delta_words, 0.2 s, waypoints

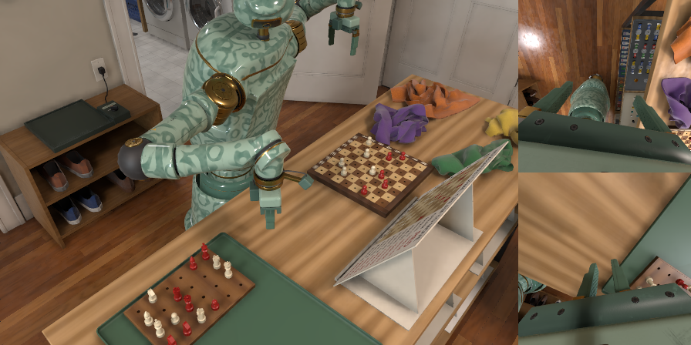R 5 757 733, 0 100 0, 4 0 -100, 24. L 294 683 1559, 0 100 -1, 56 -1 -83, 110. Base. Camera 1630, -2 64 77, 100 3 0

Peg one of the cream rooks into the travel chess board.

R left 46 near 29 tipaway 0 L right 0 tipaway 0
